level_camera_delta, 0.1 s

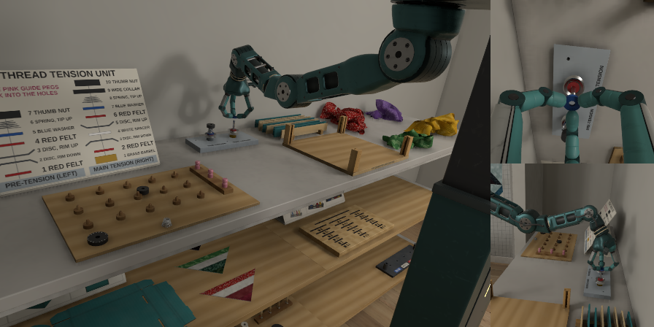R -11 337 1275, 0 100 5, 20 5 -98, 20, tips 0 -18 136, 16 9 136, -16 9 136. Base. Camera 431, 3 37 93, 100 -9 0

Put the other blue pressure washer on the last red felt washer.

R500512500500500500485t500502499i496496497m505496496 B500500500
